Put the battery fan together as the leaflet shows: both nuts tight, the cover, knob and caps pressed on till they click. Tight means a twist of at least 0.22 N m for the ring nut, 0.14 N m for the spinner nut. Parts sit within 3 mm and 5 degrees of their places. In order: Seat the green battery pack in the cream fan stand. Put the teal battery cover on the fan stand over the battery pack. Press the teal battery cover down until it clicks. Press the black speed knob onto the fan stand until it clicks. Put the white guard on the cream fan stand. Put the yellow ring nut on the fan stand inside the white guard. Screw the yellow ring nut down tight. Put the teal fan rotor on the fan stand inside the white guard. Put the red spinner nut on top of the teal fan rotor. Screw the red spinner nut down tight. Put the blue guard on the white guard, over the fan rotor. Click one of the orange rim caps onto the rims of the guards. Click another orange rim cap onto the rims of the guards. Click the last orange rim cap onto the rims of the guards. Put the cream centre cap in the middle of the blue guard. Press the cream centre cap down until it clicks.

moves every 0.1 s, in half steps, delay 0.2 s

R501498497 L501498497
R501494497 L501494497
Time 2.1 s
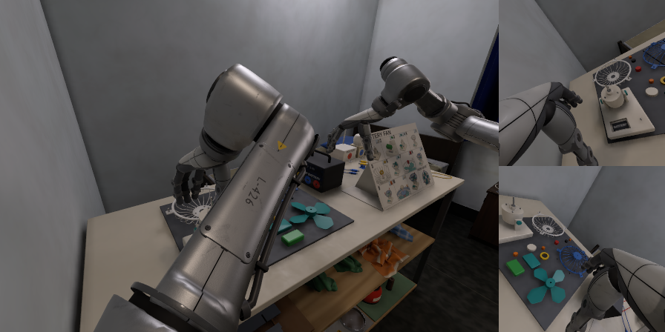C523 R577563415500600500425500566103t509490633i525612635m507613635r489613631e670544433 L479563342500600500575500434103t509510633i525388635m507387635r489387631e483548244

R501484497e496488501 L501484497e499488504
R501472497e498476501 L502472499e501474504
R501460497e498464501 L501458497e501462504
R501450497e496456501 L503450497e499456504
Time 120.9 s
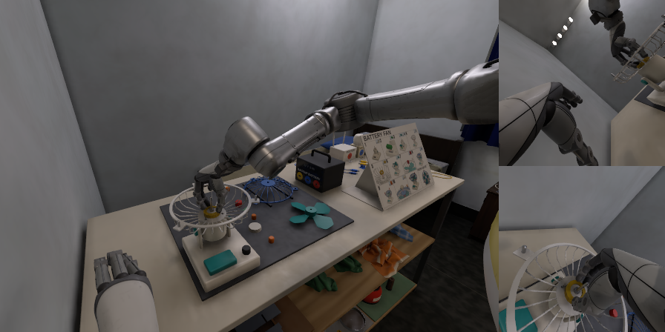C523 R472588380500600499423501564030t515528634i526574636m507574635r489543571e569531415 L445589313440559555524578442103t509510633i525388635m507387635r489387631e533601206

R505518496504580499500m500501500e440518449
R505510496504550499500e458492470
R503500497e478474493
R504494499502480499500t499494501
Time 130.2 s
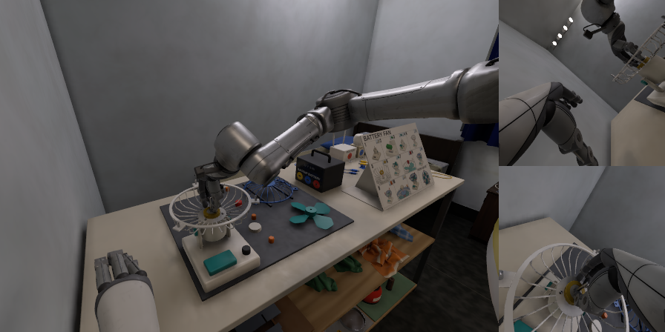C523 R472589380498600500443499582020t516536632i525577636m506570632r489543571e560530410 L445589313440559555524578442103t509510633i525388635m507387635r489387631e533601206

Rt496475503m500507503
Rt497481501i500499500m500497499
Rm500494498
Rt497484501m500495498
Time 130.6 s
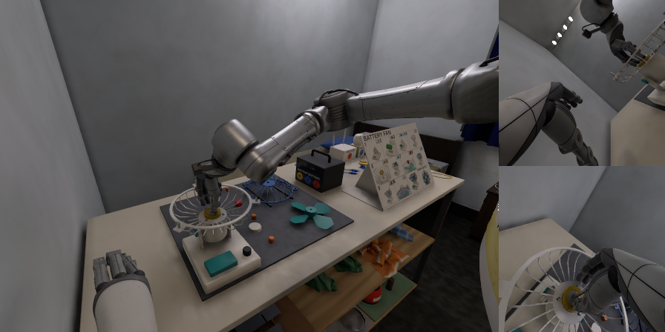C523 R471588381498600499443499582035t514526635i526575635m507580637r489543571e560529411 L445589313441559555524578442103t509510633i525388635m507387635r489387631e533601206

hold
Rt498487501
R505508496t497484500i500504500m500504500
R507504495501500497500
R511500490
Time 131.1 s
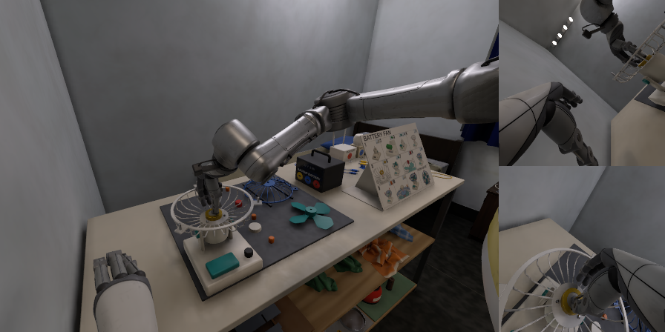C523 R471588381498600500443499582036t514523635i525575635m507575635r489543571e560529411 L445589313440559555524578442103t509510633i525388635m507387635r489387631e533601206

R516500484501500497500t498485499i500502500m500502500
R512498487502484499500t501504499i500500501m499500500
R506498494500454500500t502513499i500500501e531484523
R504500499500424500500t502514500i500499500e551468537
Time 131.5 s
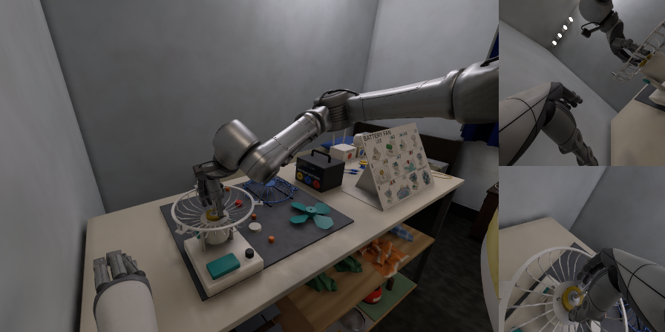C523 R473588379500600500442500581055t511507635i525579635m507579635r489543571e561529411 L445589313440559555524578442103t509510633i525388635m507387635r489387631e533601206

R502500499500404500500m501500500
R503500501498394501500t500501500i500496500m501497500
R502500499498392501500t500502500i500496500m500496500e542442528
R502498499498400501500t501505500
